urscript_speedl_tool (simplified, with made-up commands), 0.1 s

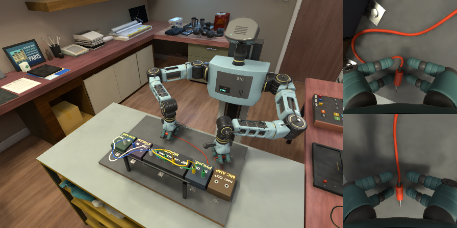R -33 766 780, 0 100 1, -50 0 -87, 22, tips 19 -19 109, 19 19 109, -19 19 109, -19 -19 109. L 207 765 614, 0 100 0, -16 0 99, 22, tips 19 20 109, 19 -19 109, -19 -19 109, -19 19 109. Base. Camera 777, -3 61 79, 100 4 0

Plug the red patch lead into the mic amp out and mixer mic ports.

right: speedl(in_tool([0.004, -0.003, -0.001, 0.01, 0.00, -0.09]), a=5)
right: rq_move(205)
right: set_thumb([0.000, 0.000, 0.000])
right: set_index([0.000, 0.000, 0.000])
right: set_middle([0.000, 0.000, 0.000])
right: set_ring([0.000, 0.000, 0.000])
left: speedl(in_tool([0.009, 0.001, 0.006, 0.01, 0.02, 0.17]), a=5)
left: rq_move(203)
left: set_thumb([0.000, 0.000, 0.000])
left: set_index([0.000, 0.000, 0.000])
left: set_middle([0.000, 0.000, 0.000])
left: set_ring([0.000, 0.000, 0.000])
set_base([0.000, 0.000, 0.00])
